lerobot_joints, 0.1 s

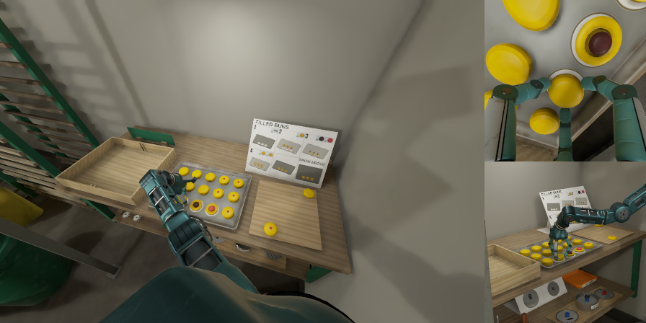R joints -89 48 51 -33 -77 -122, 152 580 829, 0 0 -100, -85 -53 0, 54, tips 0 -34 153, 31 18 152, -31 18 152. Torso joints 620. Base. Head 47 45. Camera 85 60 1518, 48 52 -71, 74 -68 0
{"j1.pos": -88.7, "j2.pos": 48.3, "j3.pos": 50.7, "j4.pos": -33.3, "j5.pos": -76.6, "j6.pos": -122.2, "grip.pos": 36, "thumb_x.pos": 0.0, "thumb_y.pos": -33.8, "thumb_z.pos": 152.6, "index_x.pos": 30.9, "index_y.pos": 17.8, "index_z.pos": 152.4, "middle_x.pos": -31.4, "middle_y.pos": 18.2, "middle_z.pos": 152.1, "t1.pos": 620.2, "forward.pos": 0.0, "left.pos": 0.0, "turn_left.pos": 0.0, "pan.pos": 47.4, "tilt.pos": 45.1}

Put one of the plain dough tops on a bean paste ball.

{"j1.pos": -88.7, "j2.pos": 48.3, "j3.pos": 50.7, "j4.pos": -33.3, "j5.pos": -76.6, "j6.pos": -122.2, "grip.pos": 40, "thumb_x.pos": 0.0, "thumb_y.pos": -36.0, "thumb_z.pos": 152.6, "index_x.pos": 33.9, "index_y.pos": 19.8, "index_z.pos": 152.4, "middle_x.pos": -33.1, "middle_y.pos": 18.9, "middle_z.pos": 152.4, "t1.pos": 620.3, "forward.pos": 0.1, "left.pos": 0.0, "turn_left.pos": 0.0, "pan.pos": 47.4, "tilt.pos": 45.1}
